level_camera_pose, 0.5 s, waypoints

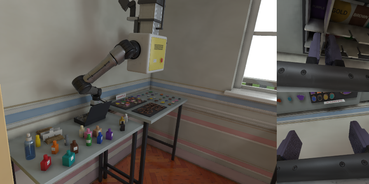R -9 34 1771, 0 100 0, -52 0 -86, 94. L -327 581 1421, 1 100 0, -56 0 -83, 14. Base. Camera 1476, 2 26 97, 100 -7 0
R498509693500600500448500414094 L418645605501600500444500417014 B500500500

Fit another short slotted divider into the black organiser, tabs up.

L414635597501600500455500410022
